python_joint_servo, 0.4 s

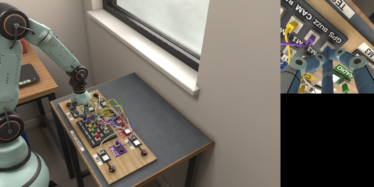R joints 9 6 135 3 30 -90, 302 -50 69, 0 0 -100, 20 98 0, 0, tips 0 -4 146, 8 4 148, -6 4 148. Torso joints 228. Base. Camera -310 -828 934, 64 46 -61, 59 -81 0
arm.servo_j([0.158, 0.101, 2.352, 0.061, 0.519, -1.578])
arm.gripper.move(0.000)
arm.move_thumb(0.000, -0.004, 0.146)
arm.move_index(0.008, 0.004, 0.148)
arm.move_middle(-0.006, 0.004, 0.148)
torso.move(0.228)
base.move(0.000, 0.000, 0.000)

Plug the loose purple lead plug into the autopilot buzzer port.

arm.servo_j([0.156, 0.105, 2.354, 0.052, 0.514, -1.567])
arm.move_thumb(0.000, -0.008, 0.144)
arm.move_index(0.004, 0.003, 0.143)
arm.move_middle(-0.004, 0.002, 0.143)
